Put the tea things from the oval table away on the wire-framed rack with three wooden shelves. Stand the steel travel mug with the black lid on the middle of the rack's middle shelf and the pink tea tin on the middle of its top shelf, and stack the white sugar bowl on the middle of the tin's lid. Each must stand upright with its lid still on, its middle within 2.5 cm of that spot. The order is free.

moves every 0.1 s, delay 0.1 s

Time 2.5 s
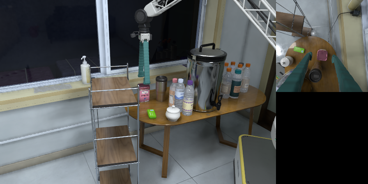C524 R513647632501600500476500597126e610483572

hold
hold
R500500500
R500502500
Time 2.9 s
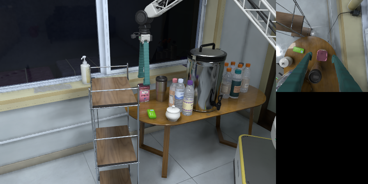C524 R513647632500600500476500597126e611483572

R500511500500499500500
R501522500500498500473
R501533500
R501538500500499500500
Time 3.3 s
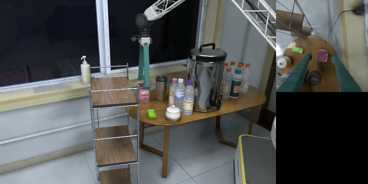C524 R513655632500600500474500597123e608486573

R500537500
R500531500
R500524500
R500517500
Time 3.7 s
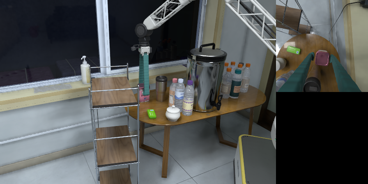C524 R513670632501600500473501596099e603492576

R500507500
hold
hold
R500500500500500500460
